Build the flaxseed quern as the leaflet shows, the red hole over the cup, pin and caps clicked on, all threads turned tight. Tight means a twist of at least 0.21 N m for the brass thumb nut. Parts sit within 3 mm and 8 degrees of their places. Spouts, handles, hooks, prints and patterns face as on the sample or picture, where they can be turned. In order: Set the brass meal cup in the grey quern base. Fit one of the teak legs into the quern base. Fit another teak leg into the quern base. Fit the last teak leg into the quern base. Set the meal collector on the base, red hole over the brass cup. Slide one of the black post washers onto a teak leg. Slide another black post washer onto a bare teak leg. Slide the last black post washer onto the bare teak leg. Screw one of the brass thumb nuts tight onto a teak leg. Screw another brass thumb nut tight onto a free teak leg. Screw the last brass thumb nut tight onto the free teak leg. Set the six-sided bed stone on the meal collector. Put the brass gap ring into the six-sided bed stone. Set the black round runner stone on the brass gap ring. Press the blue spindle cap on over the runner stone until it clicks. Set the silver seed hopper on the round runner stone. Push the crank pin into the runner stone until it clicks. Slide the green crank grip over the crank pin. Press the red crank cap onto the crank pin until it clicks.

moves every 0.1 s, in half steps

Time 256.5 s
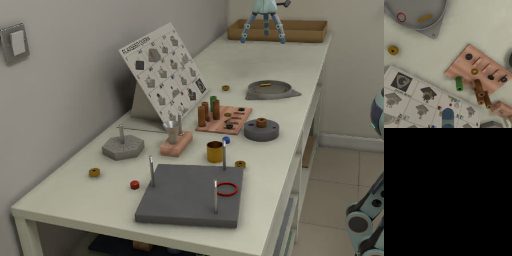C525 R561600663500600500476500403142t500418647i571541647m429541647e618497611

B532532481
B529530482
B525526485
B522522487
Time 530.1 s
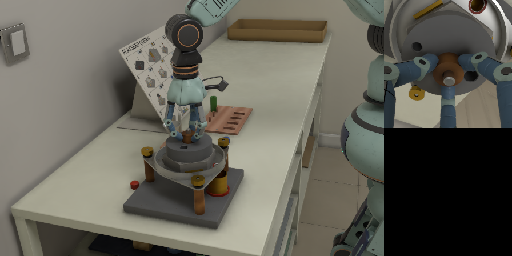C525 R493619500500600500472500404026t500479646i517511646m481511646e563507521

Rt500507497i492495496m508495496
Rt500499500i501500500m499501500
Rt500497500i503501500m498501500
Rt500495500i504502500m496502500
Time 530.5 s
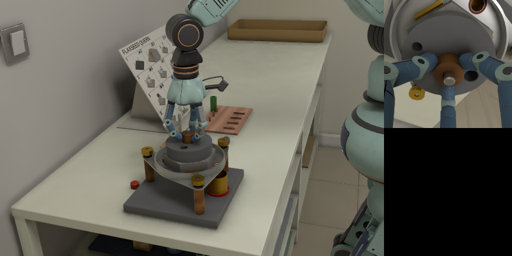C525 R494619500499600500472500404030t500478647i519512647m480512647e563507521

Rt500491499i508504499m493504499
Rt500493500i507504500
R500500500m496502500
Ri502501500
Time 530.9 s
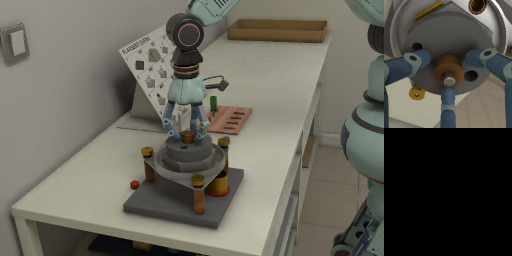C525 R494619500499600500472500404046t500469646i527516647m473516646e563507521

hold
R500496500
R500482500
R502464505t500504500i497498500m504498500
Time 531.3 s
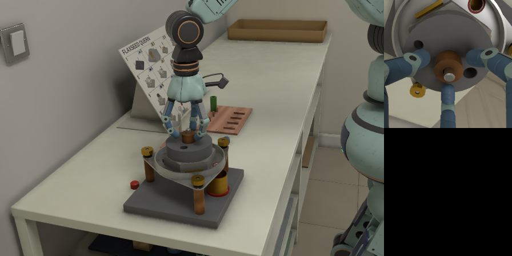C525 R494616500499600500472500404046t500469647i527516646m473516647e564506522

R511456529t500508498i490494497m510494497
R521460557t500503500i497498500m503498500
R528486577501502498500t500510496i488493495m513493495
R531516588t500498501i503501501m498501501
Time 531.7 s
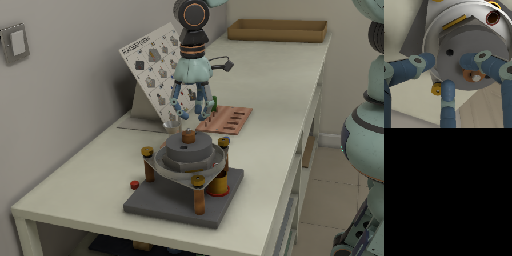C525 R498610511499600500471500404032t500475645i520512645m480512645e570500527

R533538589500502500500
R533546585500502500500i506503503
R532552582
R530554581503504499500
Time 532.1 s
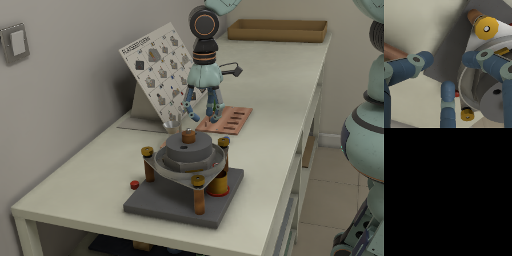C525 R505620530500600500470500405037t500473646i523513646m478513646e570499536

R529556578
R529558578500502500500
R528558577500502500500
R528560580
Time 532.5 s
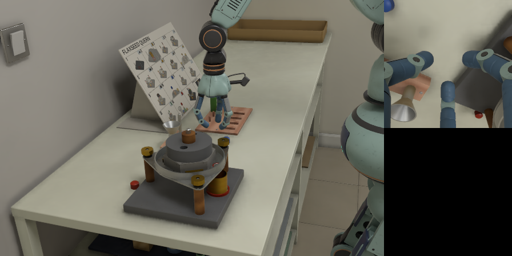C525 R512634549500600500468500405038t500473647i523513647m477513646e567502544

R526558581502502501500
R526558581
R526554581500502500500
R525552578
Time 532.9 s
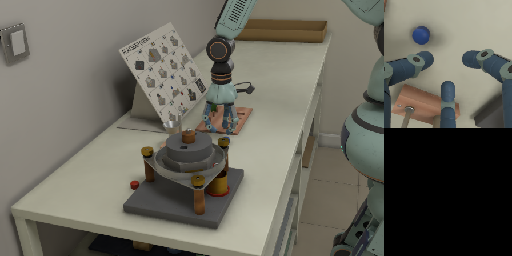C525 R517647567500600499467499406038t500473647i523513647m477513646e563509555

R520542566502502501500
R513528546
R507514525
hold
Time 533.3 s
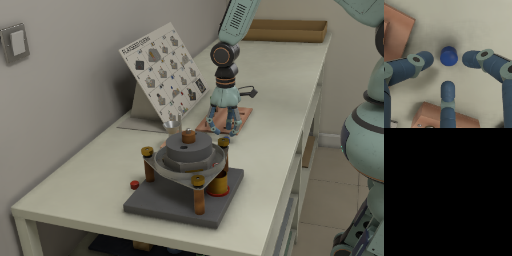C525 R520652576499600500466500406038t500473647i523513647m477513646e561513562

hold
hold
hold
hold
R497500498
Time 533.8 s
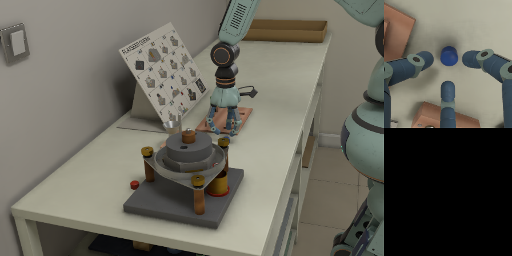C525 R520652576499600500466500406038t500473647i523513647m477513646e561513562

hold
hold
hold
R501524498
R503542499499500497500
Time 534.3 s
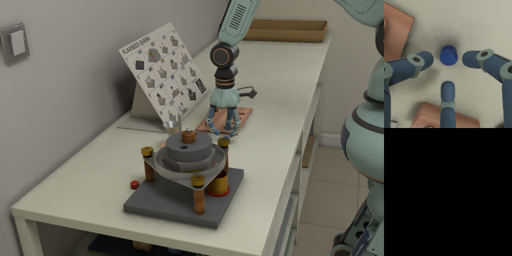C525 R520654575499600500466500406038t500473647i523513647m477513646e560514562

R501538498
R500520500
hold
hold
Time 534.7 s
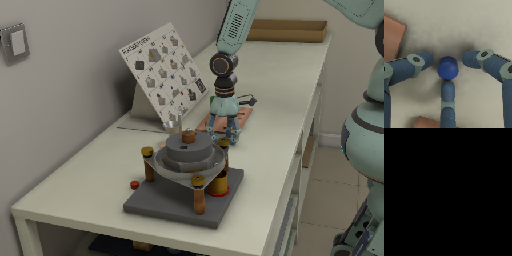C525 R520659575501600500466500406038t500473647i523513647m477513646e557519563

R500500500t500506500i495497500m504498500
Rt500512500i490494500m510495500
Rt500507500i494497500m505497500
Rt500504498i494497497m505497498
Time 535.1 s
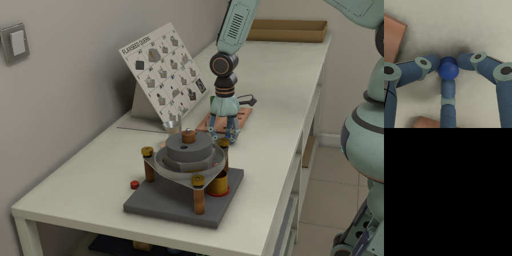C525 R520660575501600500466500406022t500482647i517510647m483510646e557519563

Rt500506497i491495495m508495496
Ri491495496
Ri493496497
hold
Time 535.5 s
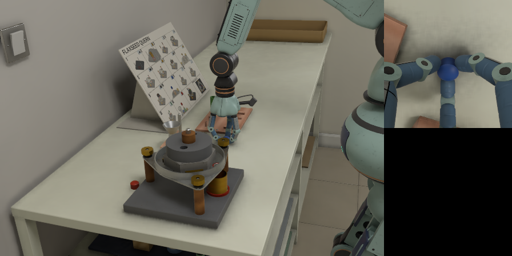C525 R520660575501600500466500406020t500482646i515509646m484509645e557519563

Ri493496497
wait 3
R500498500
R500488500
R501476498
